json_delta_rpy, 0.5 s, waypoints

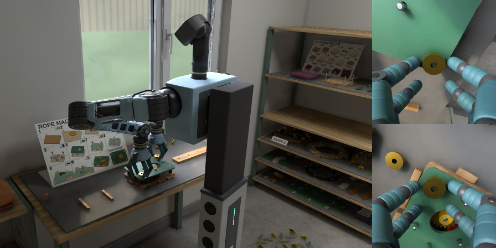R 344 -69 78, 0 0 -100, -95 -30 0, 35, tips 19 -25 131, 19 26 131, -19 25 131, -19 -25 131. L 269 120 78, -1 3 -100, -98 -19 1, 35, tips 19 25 131, 19 -26 131, -19 -25 131, -19 25 131. Base. Camera -686 1075 820, 56 -76 -34, -79 -61 4

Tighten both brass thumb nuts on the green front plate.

{"right": {"position": {"x": -11.7, "y": -14.7, "z": 0.0}, "rotation": {"roll": 0.0, "pitch": 0.0, "yaw": 70.0}, "thumb": {"thumb_x": 0.0, "thumb_y": -0.2, "thumb_z": 0.4}, "index": {"index_x": 0.0, "index_y": -0.2, "index_z": 0.0}, "middle": {"middle_x": 0.0, "middle_y": 0.2, "middle_z": -0.1}, "ring": {"ring_x": 0.0, "ring_y": 0.0, "ring_z": -0.3}}, "left": {"position": {"x": -13.0, "y": -12.8, "z": -0.1}, "rotation": {"roll": -0.2, "pitch": 0.1, "yaw": 69.9}, "thumb": {"thumb_x": 0.0, "thumb_y": 0.1, "thumb_z": 0.4}, "index": {"index_x": 0.0, "index_y": -0.5, "index_z": 0.0}, "middle": {"middle_x": 0.0, "middle_y": 0.0, "middle_z": 0.1}, "ring": {"ring_x": 0.0, "ring_y": 0.9, "ring_z": -0.1}}}
